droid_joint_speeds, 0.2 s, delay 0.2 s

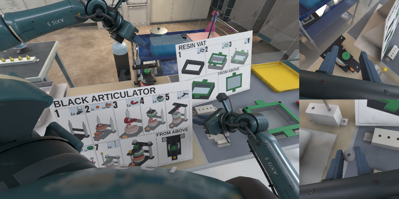R joints 34 12 -47 87 -127 61 -28, 495 64 911, 23 67 -70, 94 -33 -1, 23. L joints 89 81 -83 105 -97 52 12, 541 388 1139, 68 -19 -71, -26 -97 0, 43. Torso joints 482. Base. Head 33 47. Camera 96 43 1409, 57 37 -74, 55 -84 0

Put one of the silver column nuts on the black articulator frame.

[0.04, 0.25, 0.27, 0.71, -0.12, 0.47, 0.67, 1.00, -0.01, 0.00, 0.00, 0.00, 0.00, -0.01, 0.00, 0.61, 0.004, 0.000, 0.000, 0.00, 0.00, 0.00]
